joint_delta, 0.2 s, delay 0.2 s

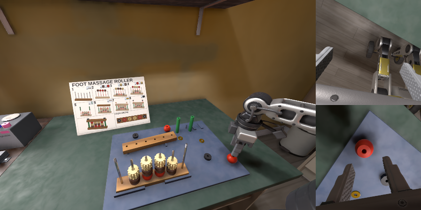R joints 95 112 -101 123 -95 86 -23, 244 -464 831, 0 1 -100, -57 82 1, 46. L joints 110 74 -77 129 -64 111 -119, 289 281 1016, 0 0 -100, 0 -100 0, 110. Torso joints 320. Base. Camera 119 -43 1218, 76 -41 -51, -48 -88 0

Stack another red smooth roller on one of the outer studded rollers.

R484506477474484462470500 B500500500
